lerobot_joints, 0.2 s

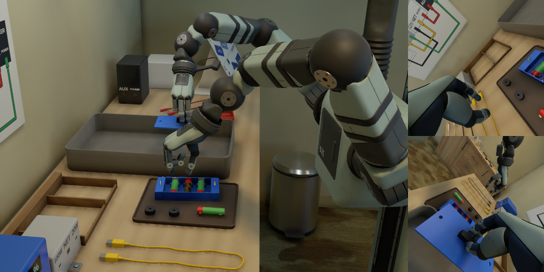R joints 135 53 66 98 59 -47 -108, 458 -201 160, 0 1 -100, 18 98 1, 7, tips 12 29 104, 20 48 106, 6 49 105, -9 36 47. L joints 150 20 56 117 57 -9 1, 474 85 152, -1 1 -100, -100 4 1, 11, tips 13 -23 104, 13 -56 105, 5 -37 62, -8 -34 56. Torso joints 556. Base. Camera 470 987 630, -5 -91 -40, -100 5 1
{"right_j1.pos": 134.6, "right_j2.pos": 53.1, "right_j3.pos": 65.6, "right_j4.pos": 98.3, "right_j5.pos": 59.4, "right_j6.pos": -46.5, "right_j7.pos": -107.5, "right_grip.pos": 9, "right_thumb_x.pos": 12.4, "right_thumb_y.pos": 28.9, "right_thumb_z.pos": 104.2, "right_index_x.pos": 20.5, "right_index_y.pos": 48.1, "right_index_z.pos": 105.8, "right_middle_x.pos": 5.6, "right_middle_y.pos": 49.3, "right_middle_z.pos": 104.7, "right_ring_x.pos": -8.7, "right_ring_y.pos": 35.5, "right_ring_z.pos": 47.2, "left_j1.pos": 150.4, "left_j2.pos": 20.0, "left_j3.pos": 55.6, "left_j4.pos": 116.7, "left_j5.pos": 56.6, "left_j6.pos": -8.8, "left_j7.pos": 0.6, "left_grip.pos": 14, "left_thumb_x.pos": 12.9, "left_thumb_y.pos": -22.6, "left_thumb_z.pos": 104.3, "left_index_x.pos": 12.6, "left_index_y.pos": -55.7, "left_index_z.pos": 105.1, "left_middle_x.pos": 5.1, "left_middle_y.pos": -36.8, "left_middle_z.pos": 62.5, "left_ring_x.pos": -8.4, "left_ring_y.pos": -33.6, "left_ring_z.pos": 55.5, "t1.pos": 555.8, "forward.pos": 0.0, "left.pos": 0.0, "turn_left.pos": 0.0}

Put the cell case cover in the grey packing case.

{"right_j1.pos": 132.7, "right_j2.pos": 58.0, "right_j3.pos": 62.7, "right_j4.pos": 98.4, "right_j5.pos": 60.9, "right_j6.pos": -44.3, "right_j7.pos": -113.9, "right_grip.pos": 0, "right_thumb_x.pos": 14.6, "right_thumb_y.pos": 44.1, "right_thumb_z.pos": 98.9, "right_index_x.pos": 18.5, "right_index_y.pos": 39.2, "right_index_z.pos": 102.6, "right_middle_x.pos": 5.0, "right_middle_y.pos": 44.1, "right_middle_z.pos": 101.9, "right_ring_x.pos": -8.7, "right_ring_y.pos": 36.5, "right_ring_z.pos": 47.2, "left_j1.pos": 146.9, "left_j2.pos": 10.2, "left_j3.pos": 59.0, "left_j4.pos": 114.2, "left_j5.pos": 55.9, "left_j6.pos": -7.5, "left_j7.pos": 8.7, "left_grip.pos": 14, "left_thumb_x.pos": 13.0, "left_thumb_y.pos": -22.6, "left_thumb_z.pos": 104.3, "left_index_x.pos": 12.4, "left_index_y.pos": -56.6, "left_index_z.pos": 105.7, "left_middle_x.pos": 5.1, "left_middle_y.pos": -36.7, "left_middle_z.pos": 62.3, "left_ring_x.pos": -7.6, "left_ring_y.pos": -33.6, "left_ring_z.pos": 55.6, "t1.pos": 556.0, "forward.pos": 0.0, "left.pos": 0.0, "turn_left.pos": 0.0}
